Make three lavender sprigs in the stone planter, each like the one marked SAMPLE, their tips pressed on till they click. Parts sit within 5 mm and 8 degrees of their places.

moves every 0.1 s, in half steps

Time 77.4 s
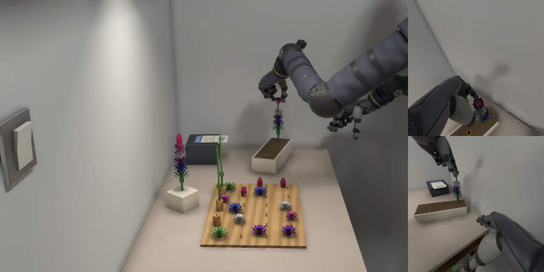C518 R607636679455586478452497587096t515488623i521606624m504606625r487607622l472604602e721603678 L555611698526591533579500438013t515473624i515435625m506455563r490457556l478458551e572585588

L500526500
L500526500t500491498i502508498
L500516500t500497499i500503499
L500506502t501501500i500499500
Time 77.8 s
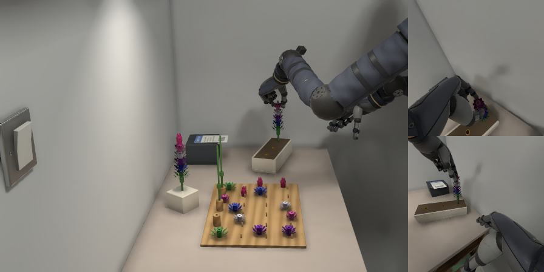C518 R607636678455586478452497587096t515488623i521606624m504606625r487607622l472604602e721603678 L555615698526591533579500438014t515474624i515434625m506455563r490457556l478458551e573587588

Lt500502500i499498500
Lt500503500i500497500
Li500498500
Lt500501500m500501502r500501502l500501501
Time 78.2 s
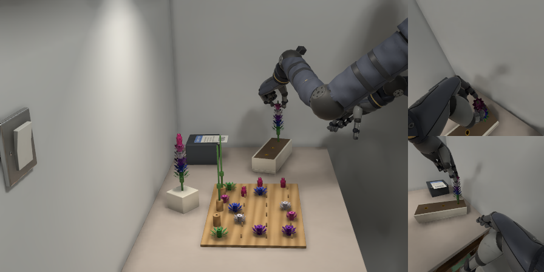C518 R607636678455586478452497587096t515488623i521606624m504606625r487607622l472604602e721603678 L555615698526591533579500438019t515477624i515431625m506455563r490457556l478458551e573587588

Li500499500m500501506r500502504l501502503
Lr500504505l501502506
Li500499500m500499505r500501506l500501504
Lm500499504r500500504l500500502
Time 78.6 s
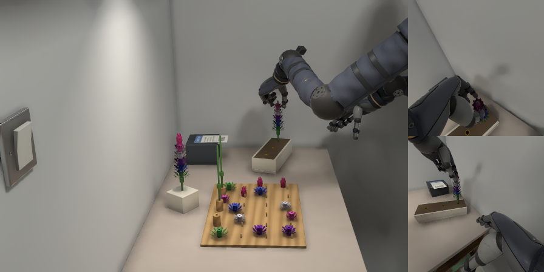C518 R607636678455586478452497587096t515488623i521606624m504606625r487607622l472604602e721603678 L555615698526591533579500438019t515477624i515430625m506456570r490460562l478460556e573587588

Lm500500502r500499503l500500502
Lm500500502r500500502
L500496498m500500502r500500502
L499474496l501500501
L495452489m500500502
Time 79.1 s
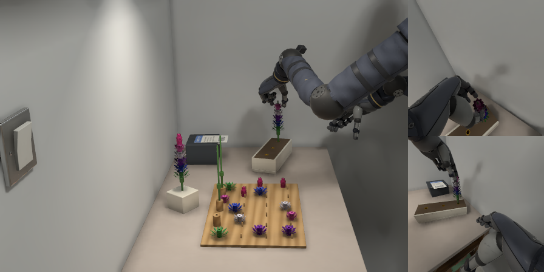C518 R607636679455586478452497587096t515488623i521606624m504606625r487607622l472604602e721603678 L555613698526591533579500438019t515477624i515430625m507456573r490459565l478460558e573586588

L478452458l500500501
L460462423500498498500t500496500i500504500m500501501r500501501l500501501
L452470404t500497500i500503500r500501500
L452476402500498500500t500493499i501507499m500500498r500500498l501500499e481486414
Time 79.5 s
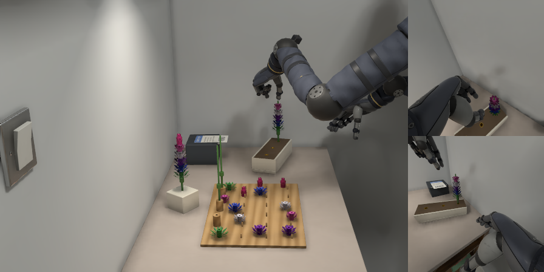C518 R607636679455586478452497587096t515488623i521606624m504606625r487607622l472604602e721603679 L548604683526591533579500439015t515474624i515432625m507457574r490460566l478461559e568584576

L452480404t500499500i500501500m499500500r500499500l501500500
L450478405t500496499i500505499m499500500r500500499l500500499
L452480404500500498500t500501500i500501500m500500501r500500501l500500501
L452480402500498498500t500502501i500499501m500500501
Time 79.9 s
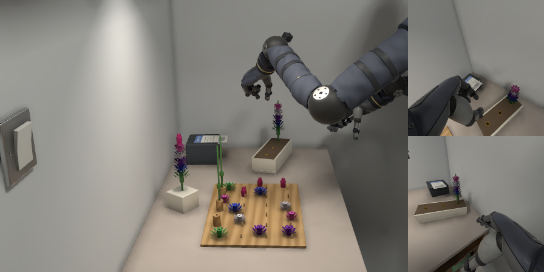C518 R607636679455586478452497587096t515488623i521606624m504606625r487607622l472604602e721603679 L537599662525591534580500440009t515470624i515436625m506457573r490460565l479461559e566581557

L452482402
L450484403500498500500
L452484404
L452484404
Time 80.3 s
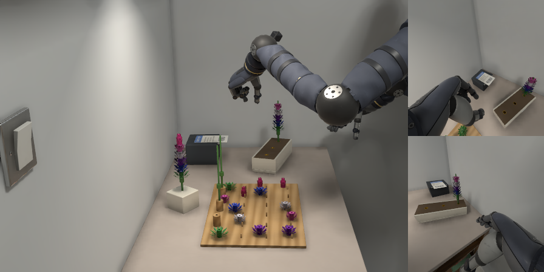C518 R607636678455586478452497587096t515488623i521606624m504606625r487607622l472604602e721603679 L527596643525590534581500441013t515473625i515433626m506457574r490460566l479461560e568576540

L452486402
L450488403500498500500
L450490403
L452490402500498500500e513470450
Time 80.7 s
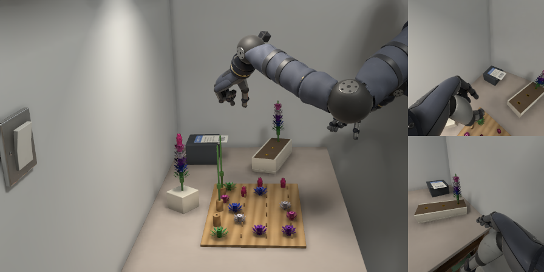C518 R607636678455586478452497587096t515488623i521606624m504606625r487607622l472604602e721603679 L516593622525591535581500442013t515473625i515433626m506457574r490460566l479461560e571571528

L452490402
L450492403498498498500
L452502402498498498500
L452516406500498500500
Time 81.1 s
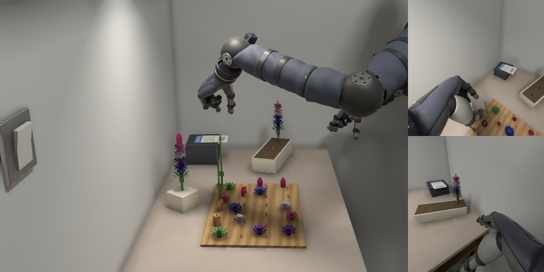C518 R607636678455586478452497587096t515488623i521606624m504606625r487607622l472604602e721603679 L504591597525591535582499443013t515473625i515433626m506457574r490460566l479461560e574566520

L459544417
L467570434500498500500
L478590458
L489604480
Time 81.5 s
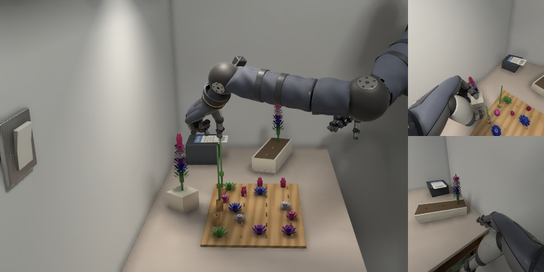C518 R607636678455586478452497587096t515488623i521606624m504606625r487607622l472604602e721603679 L497602583524590535583500444013t515473625i515433626m506457574r490460566l479461560e576569519

L496610493
L500608498
L502602500
L502592502
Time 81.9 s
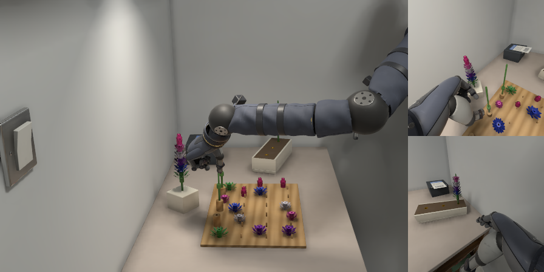C518 R607636678455586478452497587096t515488623i521606624m504606625r487607622l472604602e721603678 L496629582525590535583500444013t515473625i515433626m506457574r490460566l479461560e578578524

L500566502
L500540500
L502518500
hold
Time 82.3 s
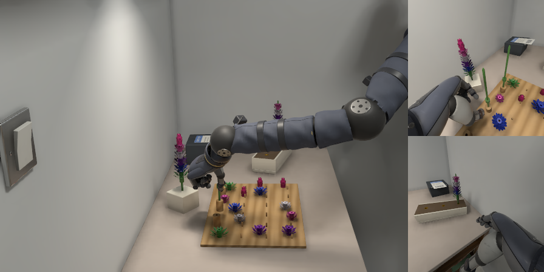C518 R607636678455586478452497587096t515488623i521606624m504606625r487607622l472604602e721603678 L496639582524590535583500444013t515473625i515433626m506457574r490460566l479461560e578582528

hold
hold
L503504512e500496498
L509508521
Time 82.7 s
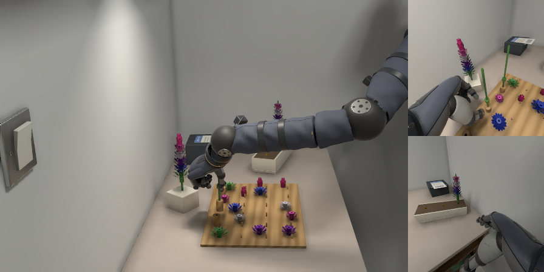C518 R607636678455586478452497587096t515488623i521606624m504606625r487607622l472604602e721603678 L497640583524590535583500444013t515473625i515433626m506457574r490460566l479461560e578581528

L511506522
L512504518
L509502512
L506502507
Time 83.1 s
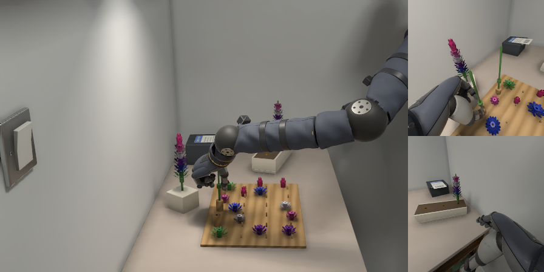C518 R607636678455586478452497587096t515488623i521606624m504606625r487607622l472604602e721603678 L499641587524591535583500444013t515473625i515433626m506457574r490460566l479461560e579582528

L503500503
hold
hold
L500500500t500494500i500506500
Lt500493500i500507500
